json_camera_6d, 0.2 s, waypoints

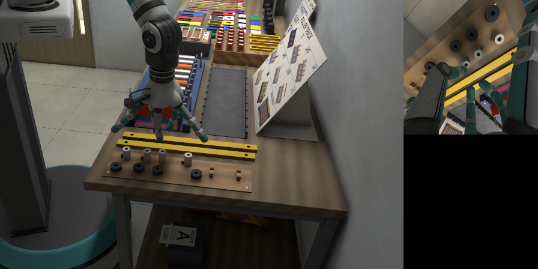R -103 -11 943, -6 82 57, 10 -57 82, 33, tips 0 -24 147, 112 -36 130, 14 20 147, -14 20 147, -113 -37 129. Base. Camera 1425, 6 -82 -56
{"arm": {"position": [-0.103, -0.011, 0.943], "rotation": [-0.993, -0.108, 0.044, 0.097, -0.566, 0.818], "gripper": 0.033, "thumb": [0.000, -0.024, 0.147], "index": [0.112, -0.036, 0.130], "middle": [0.014, 0.020, 0.147], "ring": [-0.014, 0.020, 0.147], "little": [-0.113, -0.037, 0.129]}, "base": [0.000, 0.000, 0.000]}

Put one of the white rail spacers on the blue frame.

{"arm": {"position": [-0.102, 0.017, 0.946], "rotation": [-0.994, -0.103, 0.047, 0.097, -0.560, 0.823], "gripper": 0.032, "thumb": [0.000, -0.024, 0.147], "index": [0.113, -0.037, 0.129], "middle": [0.014, 0.020, 0.147], "ring": [-0.014, 0.020, 0.147], "little": [-0.113, -0.037, 0.130]}, "base": [0.001, 0.001, 0.000]}
